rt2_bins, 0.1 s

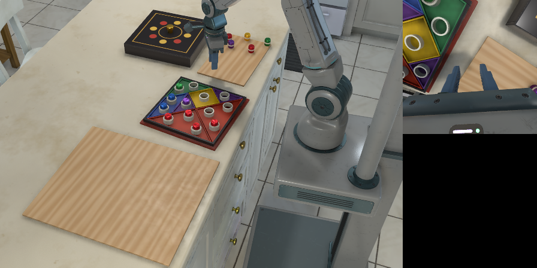R 458 -211 77, 1 1 -100, 41 -91 0, 37. Base. Camera 142 1175 1096, 18 -70 -69, -97 -25 0

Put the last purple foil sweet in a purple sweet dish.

0 126 107 128 128 128 128 169 128 128 128
